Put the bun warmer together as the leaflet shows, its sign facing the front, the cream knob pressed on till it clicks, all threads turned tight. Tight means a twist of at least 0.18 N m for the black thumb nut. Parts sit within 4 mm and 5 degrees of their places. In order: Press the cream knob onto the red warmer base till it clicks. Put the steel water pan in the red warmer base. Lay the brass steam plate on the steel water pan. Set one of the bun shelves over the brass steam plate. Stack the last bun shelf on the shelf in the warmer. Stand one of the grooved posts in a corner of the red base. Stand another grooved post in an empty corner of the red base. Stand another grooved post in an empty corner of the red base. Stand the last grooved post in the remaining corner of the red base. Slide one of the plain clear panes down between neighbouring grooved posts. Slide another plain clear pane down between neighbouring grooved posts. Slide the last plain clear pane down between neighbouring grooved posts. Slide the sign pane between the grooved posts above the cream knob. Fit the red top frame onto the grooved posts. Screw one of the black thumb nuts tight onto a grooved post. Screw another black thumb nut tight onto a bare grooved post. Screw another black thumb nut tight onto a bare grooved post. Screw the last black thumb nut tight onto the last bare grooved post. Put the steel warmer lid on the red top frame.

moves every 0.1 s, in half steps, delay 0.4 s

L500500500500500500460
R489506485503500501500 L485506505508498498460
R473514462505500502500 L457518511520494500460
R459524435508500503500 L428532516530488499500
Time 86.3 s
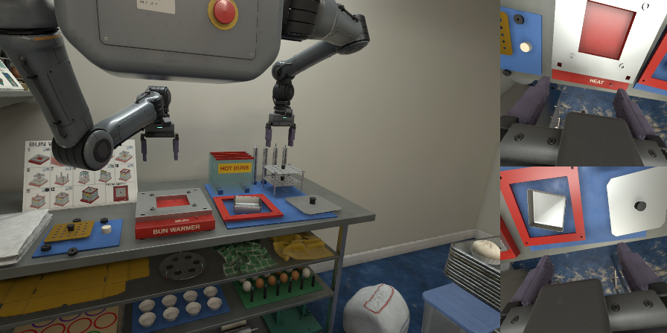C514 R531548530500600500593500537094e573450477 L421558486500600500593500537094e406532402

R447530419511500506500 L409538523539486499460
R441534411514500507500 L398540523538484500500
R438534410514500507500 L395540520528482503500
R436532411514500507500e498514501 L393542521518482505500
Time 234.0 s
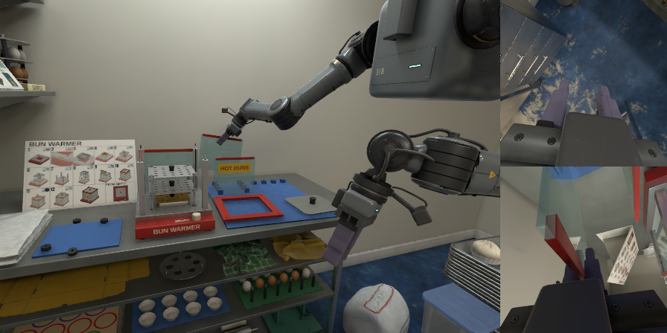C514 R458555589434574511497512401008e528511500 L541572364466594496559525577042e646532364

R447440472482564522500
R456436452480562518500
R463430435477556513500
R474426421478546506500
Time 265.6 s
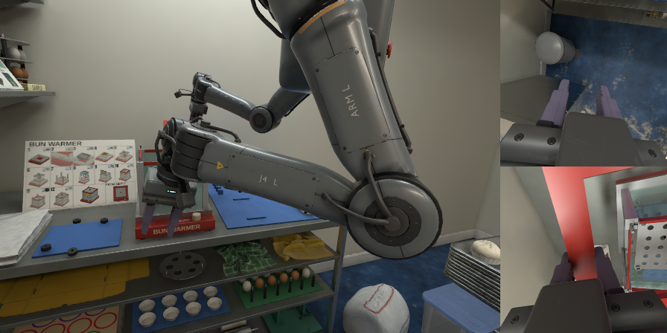C514 R431539555476596517531524408032e513517500 L452572382469594514590525536042e543532329

R477536460491498485500e467470478
R490520483e486486489
hold
hold
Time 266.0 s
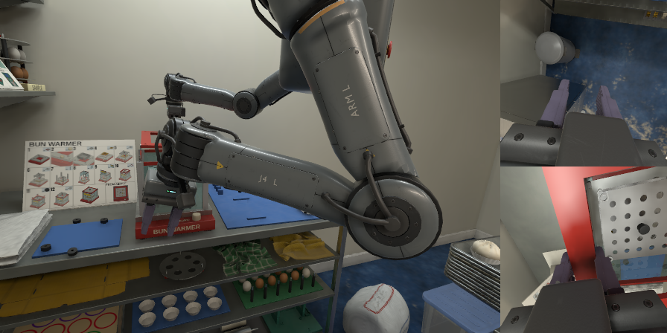C514 R417545535496600503536505407032e497505495 L452572382469594514590525536042e543532329

hold
R503498501495500498500
R501502502495502498500
R498506501
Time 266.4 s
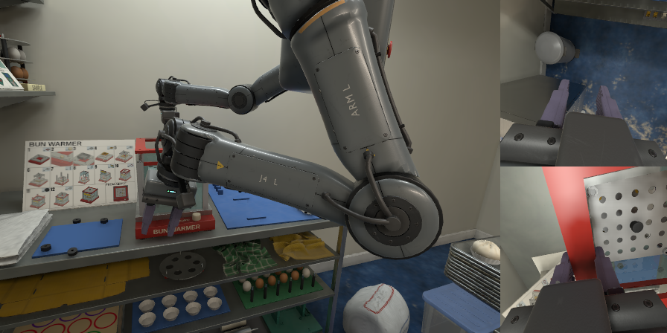C514 R415549531500600501536501407032e493501492 L452572382469594514590525536042e543532329

R499508498496502500500
R502510499
R500510500
R500508500
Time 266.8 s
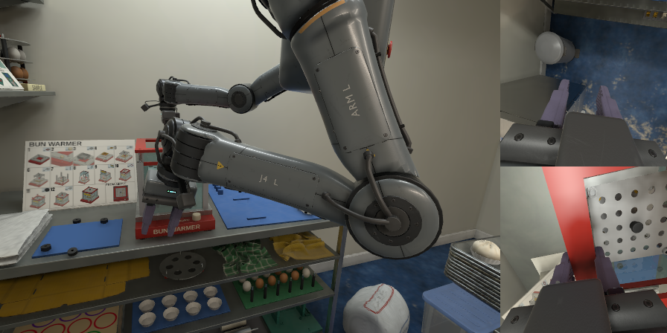C514 R415550532501600500535500406032e493501492 L452572382469594514590525536042e543532329

R499508498
R502508499
R502508499
R500508500497500499500
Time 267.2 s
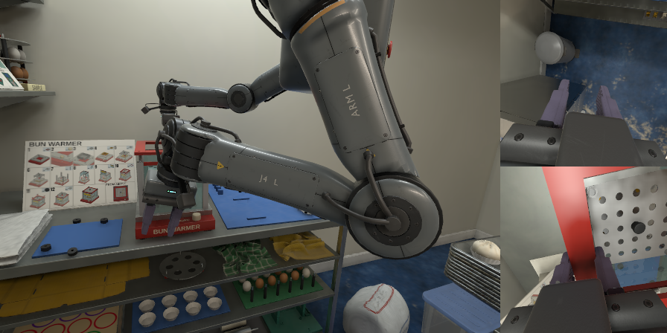C514 R415553531500600499535499406032e492501492 L452572382469594514590525536042e543532329

R500510500
R500508500
R500508500
R500508500
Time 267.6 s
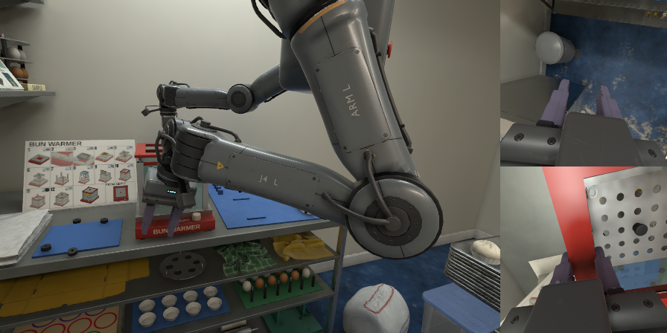C514 R415555531500600499535499406032e493501491 L452572382469594514590525536042e543532329

R500508500
hold
R500498500
hold
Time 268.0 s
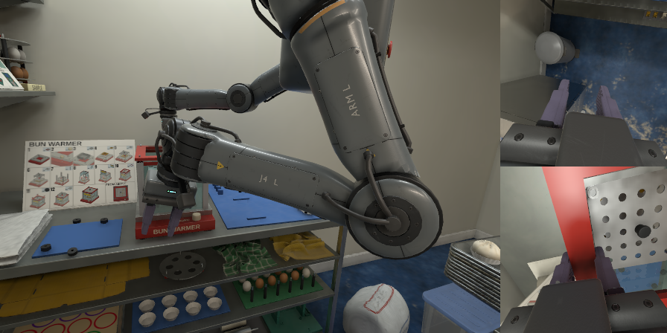C514 R415558531500600499535499406032e492501491 L452572382469594514590525536042e543532329

hold
hold
hold
hold
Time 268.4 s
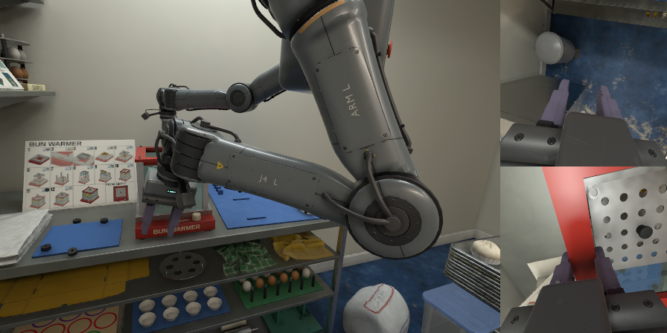C514 R415558532501600499535499406033e492500491 L452572382469594514590525536042e543532329

R501500497500500500524
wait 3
R500498500
hold
hold
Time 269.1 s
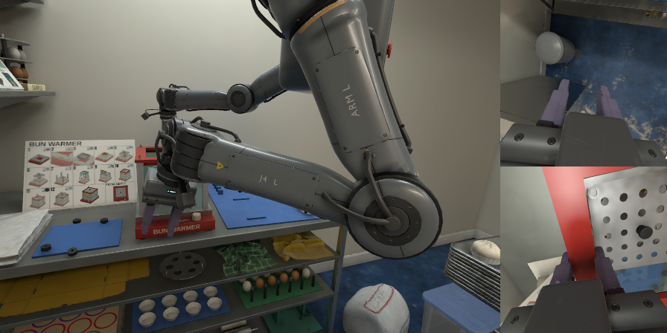C514 R415558531500600499535499406035e492501490 L452572382469594514590525536042e543532329

hold
hold
hold
hold
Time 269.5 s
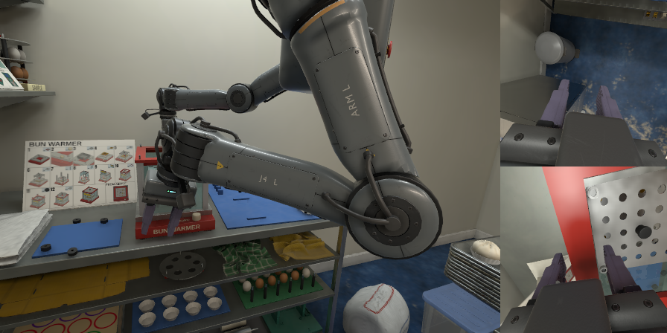C514 R415558531501600499535499406056e492501491 L452572382469594514590525536042e543532329

hold
R502496499
R506470495501496502500
R512446488507490506500
R528458474514482511500
R541482456518472516500
R550494446519468518500
R559492451525464519500
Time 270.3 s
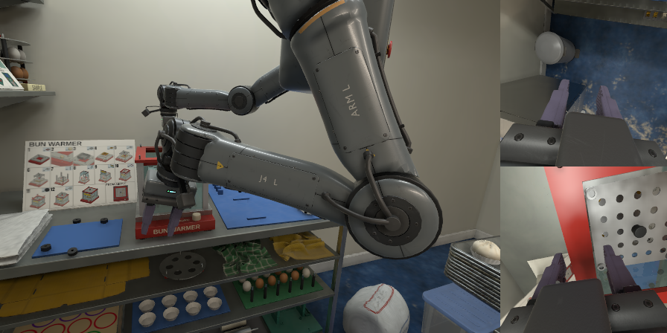C514 R416553531499600500537500407056e493502491 L452572382469594514590525536042e543532329

R572490455530460521500
R588492457532456521500
R603492461529454511500
R614498465529452502500
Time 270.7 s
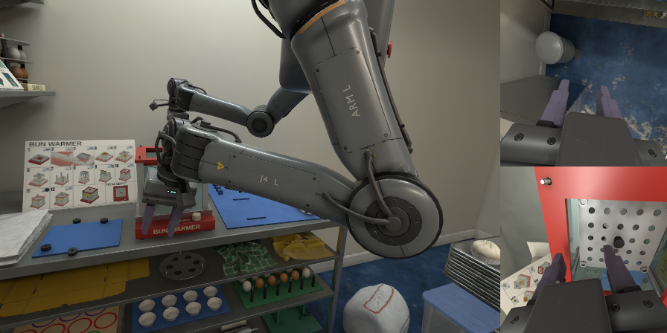C514 R425548521485598513554519418056e509519491 L452572382469594514590525536042e543532329

R615512473530450499500
R613528473527450496500
R612544470523452493500
R606554462518454492500
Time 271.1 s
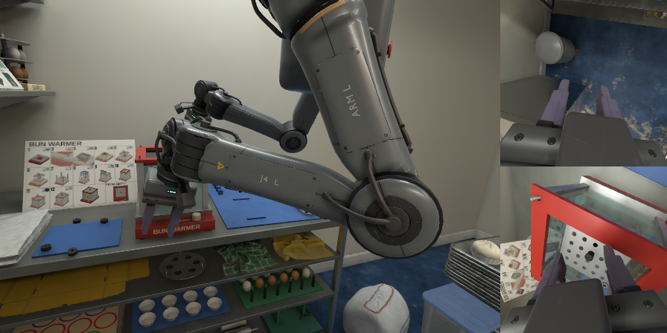C514 R445546512467591527574542447056e538532495 L452572382469594514590525536042e543532329

R602560448511452486500
R596560435504450480500
R591560426502452475500
R582556431502456475500
